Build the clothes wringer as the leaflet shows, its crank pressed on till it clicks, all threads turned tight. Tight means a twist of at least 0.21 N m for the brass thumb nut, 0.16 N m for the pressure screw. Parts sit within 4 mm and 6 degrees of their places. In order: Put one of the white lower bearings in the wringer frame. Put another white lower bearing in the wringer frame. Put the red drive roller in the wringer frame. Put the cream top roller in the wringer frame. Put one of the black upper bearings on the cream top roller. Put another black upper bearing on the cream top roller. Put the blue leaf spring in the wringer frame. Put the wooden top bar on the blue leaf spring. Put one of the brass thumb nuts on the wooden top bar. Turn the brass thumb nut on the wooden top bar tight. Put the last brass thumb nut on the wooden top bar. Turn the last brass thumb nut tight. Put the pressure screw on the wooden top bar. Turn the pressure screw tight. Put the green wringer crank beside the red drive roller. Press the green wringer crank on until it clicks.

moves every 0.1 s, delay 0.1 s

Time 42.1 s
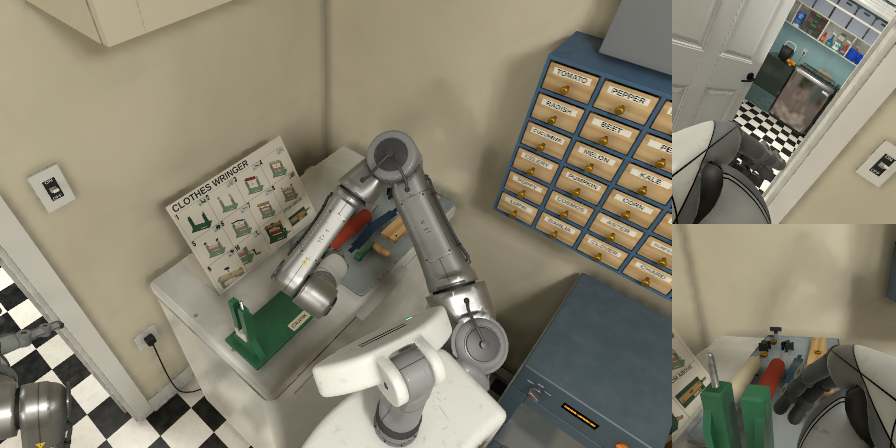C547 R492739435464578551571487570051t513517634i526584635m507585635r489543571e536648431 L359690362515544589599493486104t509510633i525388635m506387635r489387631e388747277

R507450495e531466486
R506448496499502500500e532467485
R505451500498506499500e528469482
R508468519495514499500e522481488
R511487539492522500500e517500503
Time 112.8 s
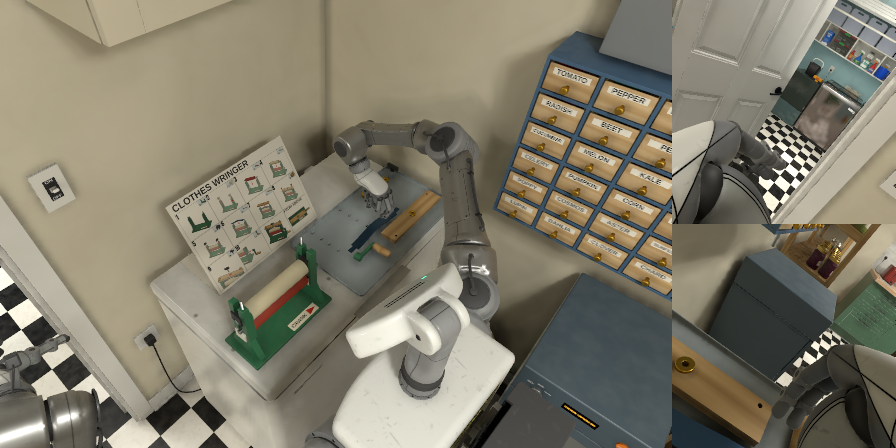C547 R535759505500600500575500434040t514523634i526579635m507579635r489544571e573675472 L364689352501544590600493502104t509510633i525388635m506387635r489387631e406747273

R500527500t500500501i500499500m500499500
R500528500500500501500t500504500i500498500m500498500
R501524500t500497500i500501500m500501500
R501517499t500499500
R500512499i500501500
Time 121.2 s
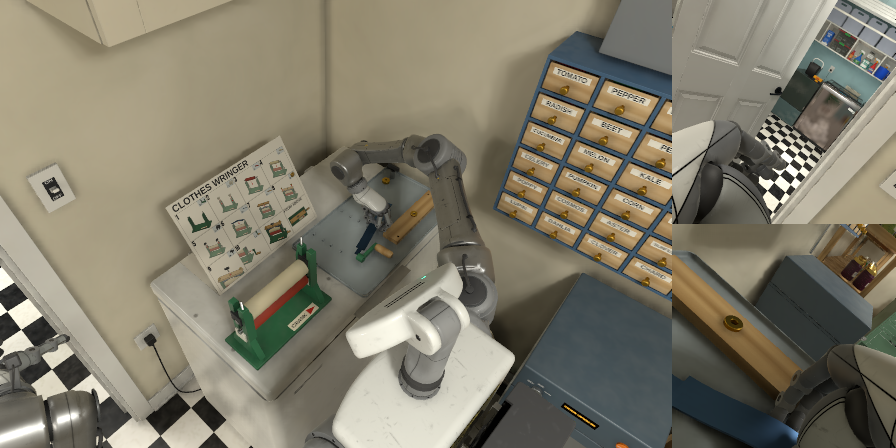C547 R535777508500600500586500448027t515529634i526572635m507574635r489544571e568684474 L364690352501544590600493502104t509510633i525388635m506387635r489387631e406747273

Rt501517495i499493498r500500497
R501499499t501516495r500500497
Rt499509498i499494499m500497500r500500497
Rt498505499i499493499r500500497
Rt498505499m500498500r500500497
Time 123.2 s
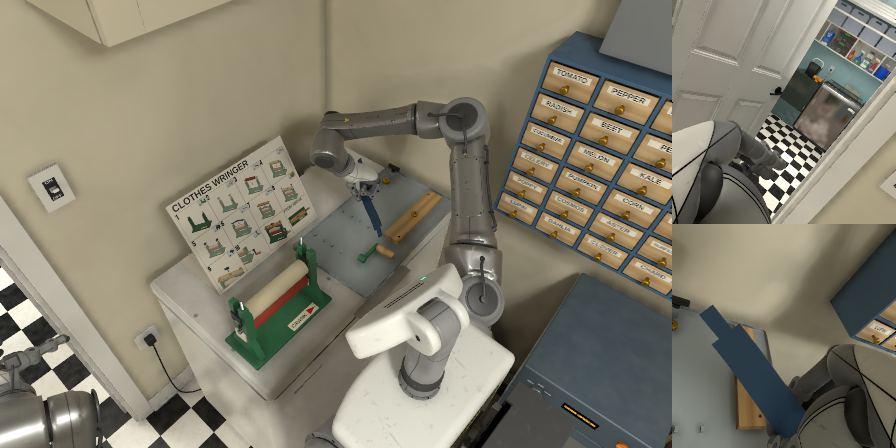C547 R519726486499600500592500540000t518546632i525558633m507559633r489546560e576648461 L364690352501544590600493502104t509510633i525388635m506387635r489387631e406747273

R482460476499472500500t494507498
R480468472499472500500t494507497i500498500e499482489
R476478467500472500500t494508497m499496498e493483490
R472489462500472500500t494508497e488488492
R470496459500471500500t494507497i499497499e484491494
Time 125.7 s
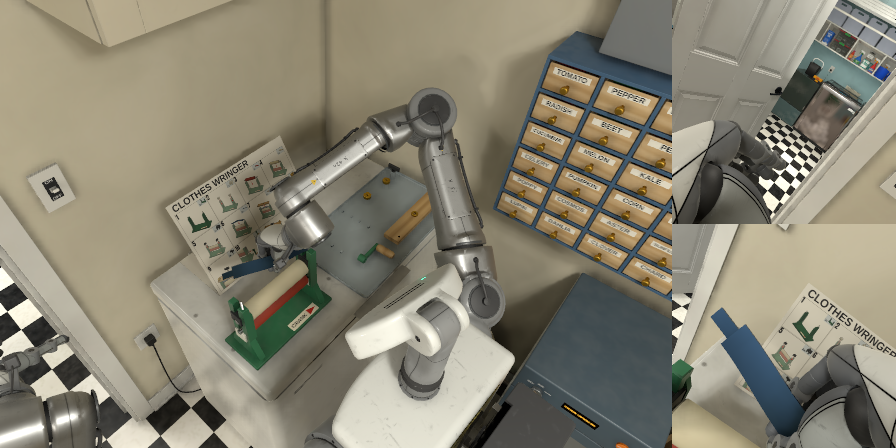C547 R466721418500600499424501565000t518546632i525558634m506556632r489546560e551640453 L364690352501544590600493502104t509510633i525388635m506387635r489387631e406747273

R501479501t494509497
R502474500t493508496e508491495
R502473500500501500500t493509496e509491495
R506475506499504500500t493509496e512495498
R510478516498509499500t493509497i500497499e515497500
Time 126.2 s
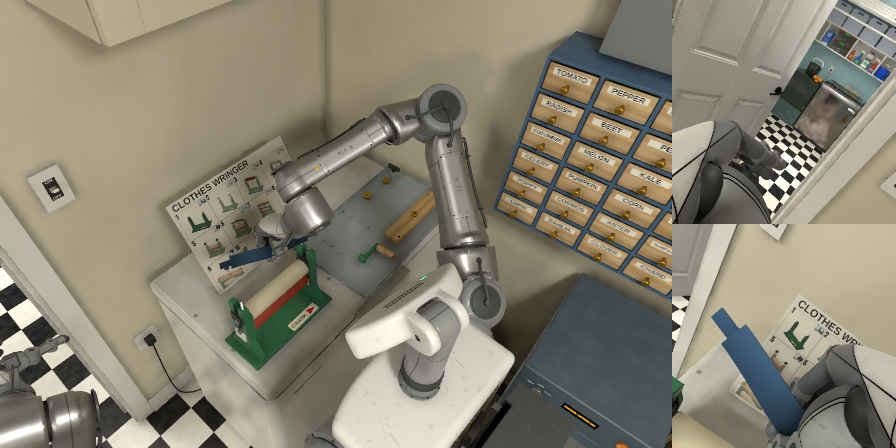C547 R467710419500600499425501566000t518547632i525558634m506556632r489546560e557636451 L364690352501544590600493502104t509510633i525388635m506387635r489387631e406747273

R518487529496518498500t493509497e518500503
R525496540495525497500t493509496e520504506
R529499546495528497500t493509496e521506507
R530499547495529497500t493509496e520507506
R530500546494530496500t493508496e518508506
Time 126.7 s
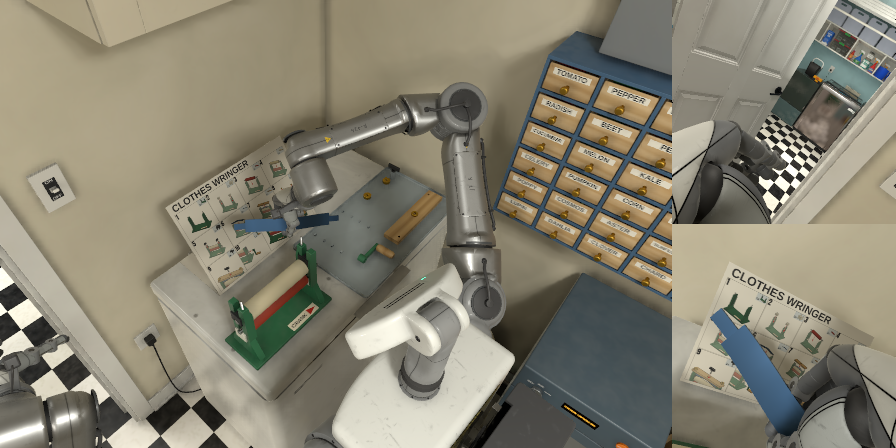C547 R478705438501599489458510590000t518547632i525558634m506556632r489546560e569638454 L364690352501544590600493502104t509510633i525388635m506387635r489387631e406747273

R530500546494530496500t493508496e516508506
R530500547495529497500t493508497m500496498e516509506
R531500547495529497500t493509497e515510505
R531500547494530498500t493509497e514510505
R530500547494530500500t493509496e514510505
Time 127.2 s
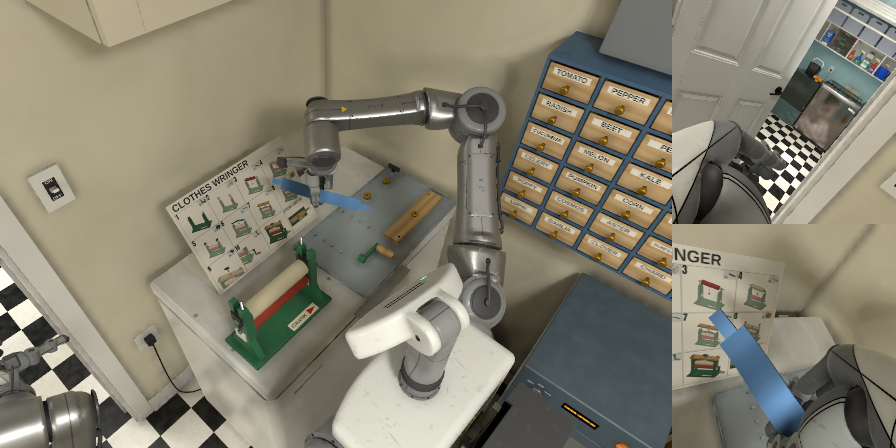C547 R493705463497597477512523596000t518547632i525558634m506556632r489546560e580643457 L364690352501544590600493502104t509510633i525388635m506387635r489387631e406747273

R531502545495529500500t493508496e513510505
R531505544495529501500t493508496e511512506
R528513540495530502500t493508497e508514507
R525522536495530502500t493508497e506515507
R523531532496529503500t493508497e506517508
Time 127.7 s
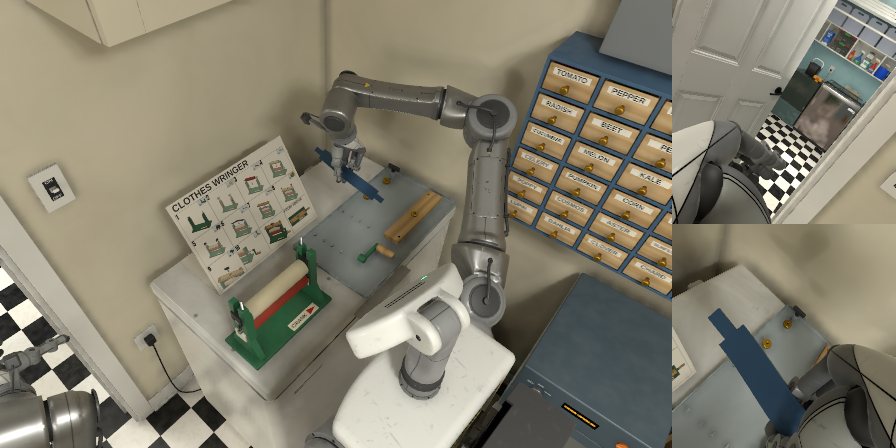C547 R508710487479594472561535572000t518547632i525558634m506556632r489546560e587650460 L364690352501544590600493502104t509510633i525388635m506387635r489387631e406747273

R521537528497528504500t493508497e507518508
R520538524498527505500t493508497e506518508
R518536521498526505500t493508497m500497499e507517507
R517534520499524505500t493508497e506516506
R517533520500524505500t493508497
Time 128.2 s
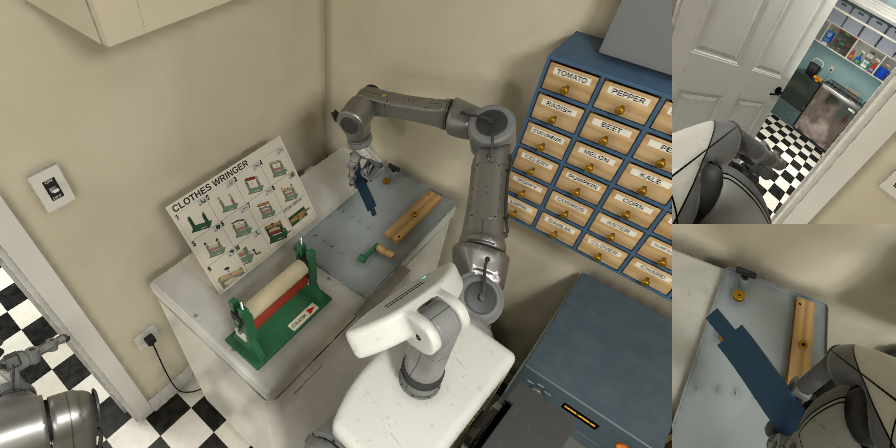C547 R517730502459589482584545530000t518547632i526558634m506556632r489546560e593660464 L364689352501544590600493502104t509510633i525388635m506387635r489387631e406747273

R516534520500524505500t493508497
R516534520500524506500t493508497
R516533519500524506500t500510496i499496499
R517533519500524505500t500510496
R516533519500523505500t500510496
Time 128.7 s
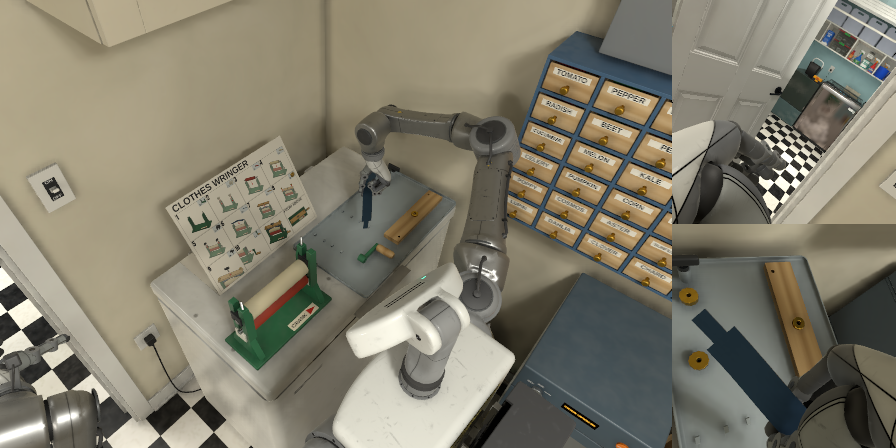C547 R525749515447584503584553490000t518548632i526559634m506556632r489546560e596669466 L364689353501544590600493502104t509510633i525388635m506387635r489387631e406747273

R514532518500522505500t500509496i499495498
R510527512500516504500t500509496e497511504
R506520507500510503500t500509496
R503514503501506502500t500509496
R502512501501503501500t500509497
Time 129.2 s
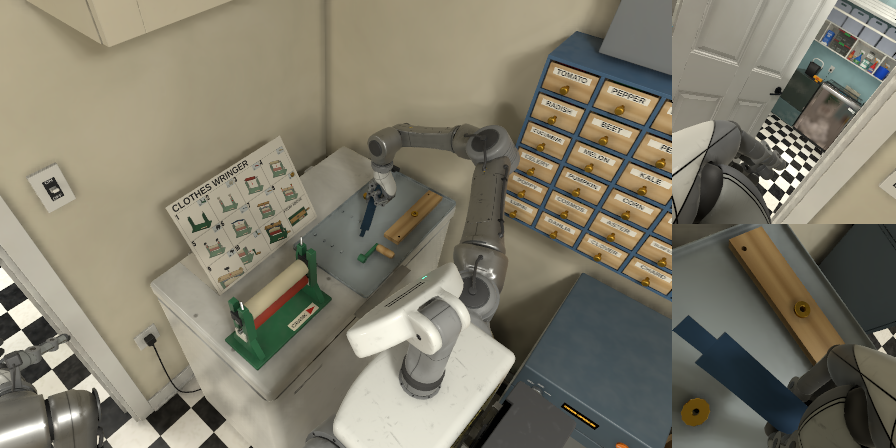C547 R530765523444581520573559465000t519549632i526559634m506556632r489546560e597675468 L364690353501544590600493502104t509510633i525388635m506387635r489387631e406747273

R501511499t500509497
R501511499t500509496
R501512499t500509496
R501512499t500509496i499496499m500497499
R501511498t500509496
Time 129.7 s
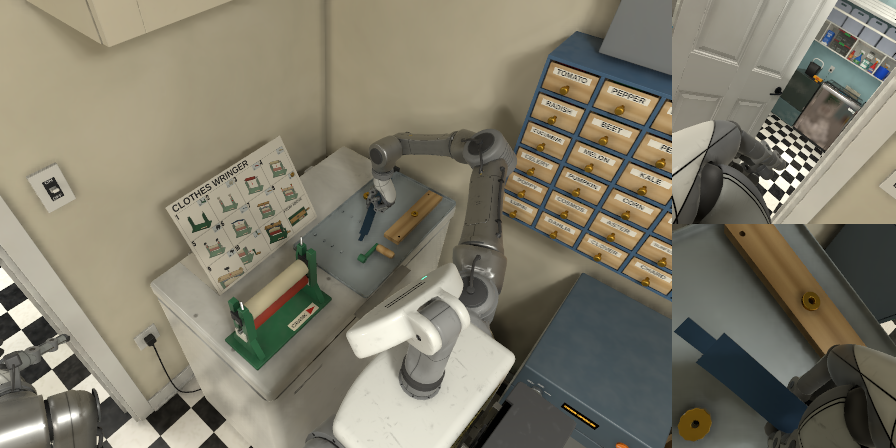C547 R531772524444580521572560464000t519549632i526559634m506556632r489546560e596678469 L364689353501544590600493502104t509510633i525388635m506387635r489387631e406747273

R500509499t500509496
R500504499t500509496
Rt500509496i499495498
Rt500509496
Rt500509496
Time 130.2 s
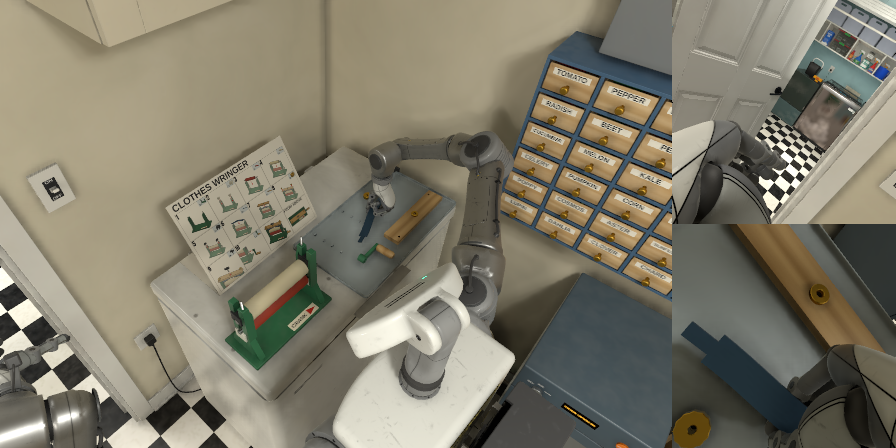C547 R531775523444580521572560464000t519550632i526559635m507556633r489546560e595680470 L364689352501544590600493502104t509510633i525388635m506387635r489387631e406747273

Rt500507497i499496499m500498499
Rt500502499i500499500m500499500
Rt500499500i500501500m500501500
hold
Rt500499500i500501500m500501500
Rt500499500i500501500m500501500
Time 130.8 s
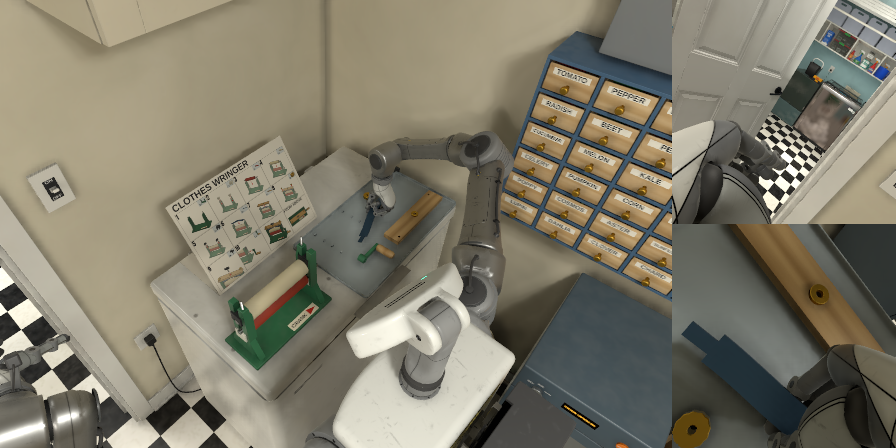C547 R531776523444580521572560464000t518548632i526561635m507557633r489546560e595680470 L364690353501544590600493502104t509510633i525388635m506387635r489387631e406747273

Rt500497500i500503500m500503500
Rt498491501i500508500m500509501r500499503
Rt497485502i500512500m500515501r501498506
Rt497483502i500516500m500519501r501497507
Rt498487501i498513499m500516500r500499506
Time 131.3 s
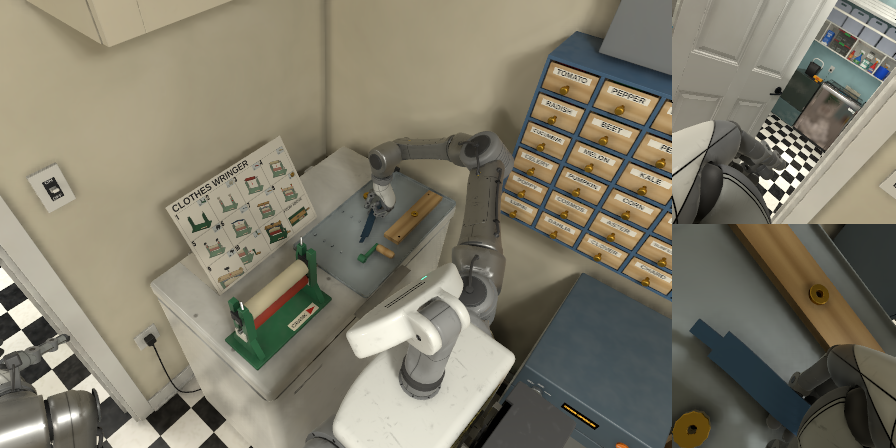C547 R531776523444580521572560464018t516537633i527572635m507570634r489544565e595680470 L364690353501544590600493502104t509510633i525388635m506387635r489387631e406747273

Ri498510499m500511500r500500505
Ri498506500m500508501r500500503
R501502499m500505502r500500502
R501502499t500499500i500502501m500503502
Ri500501502m500502502
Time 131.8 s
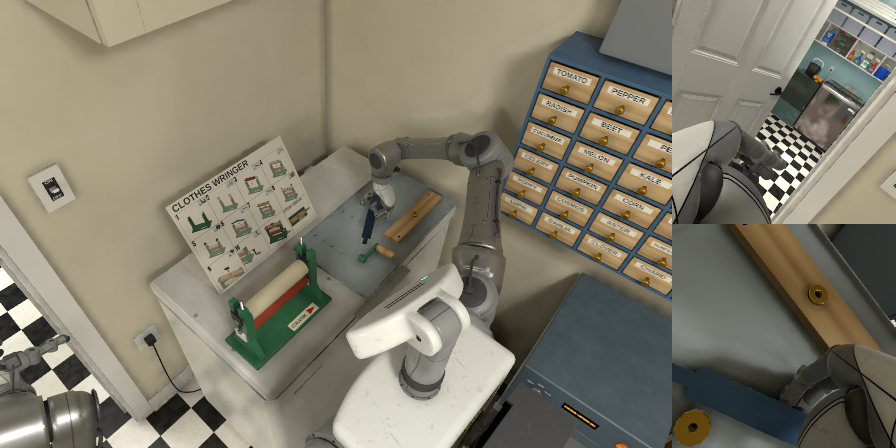C547 R531775523444580521572559464037t515527634i524580634m507580634r489544571e595679470 L364690352501544590600493502104t509510633i525388635m506387635r489387631e406747273

Ri501500502m500501502
Ri501500502
Rm500500501
Ri501501501
Rm500499500
